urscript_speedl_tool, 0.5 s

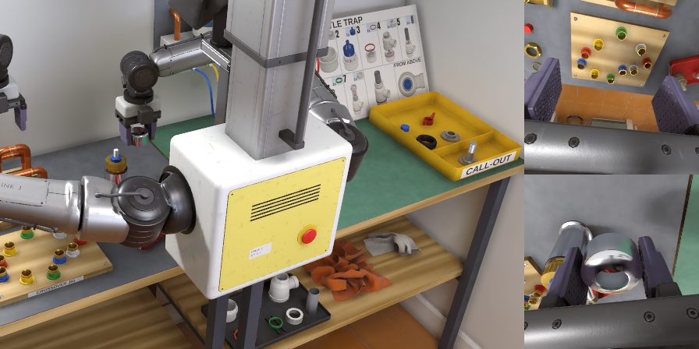R -192 1032 1657, 0 100 0, 83 0 56, 52. L -455 894 1417, 0 100 0, 83 0 56, 94. Camera 1172, 6 56 83, 99 -11 0

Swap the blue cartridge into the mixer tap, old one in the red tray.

speedl(in_tool([-0.078, -0.139, -0.044, 0.00, 0.00, 0.00]), a=5) # right
rq_move(148) # right
speedl(in_tool([0.000, 0.000, 0.000, 0.00, 0.00, 0.00]), a=5) # left
rq_move(0) # left
